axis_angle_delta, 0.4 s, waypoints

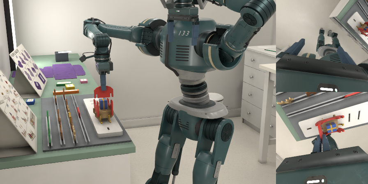R 343 -213 193, -1 -1 -100, -43 -90 1, 5. L 237 166 431, 0 0 -100, 0 -100 0, 110. Base. Camera 1205 1122 620, -60 -75 -27, -78 62 -1

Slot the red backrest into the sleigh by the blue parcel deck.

right position: 0.1 0.6 -0.4; rotation: 0.37 -0.06 0.93 1.7; gripper: 0.0
left position: 0.0 -0.1 0.0
base: 0.0 0.0 0.0
